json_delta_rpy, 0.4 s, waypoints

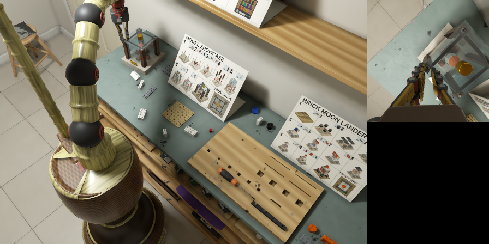R 518 562 191, 0 0 -100, 88 -48 0, 15. Base. Camera -65 -753 1298, 35 47 -81, 79 -61 -1

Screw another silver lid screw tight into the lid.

{"arm": {"position": {"x": 5.7, "y": 0.4, "z": -0.5}, "rotation": {"roll": 0.3, "pitch": 0.0, "yaw": 57.0}}, "base": {"forward": -0.2, "left": 0.4, "turn_left": 0.0}}
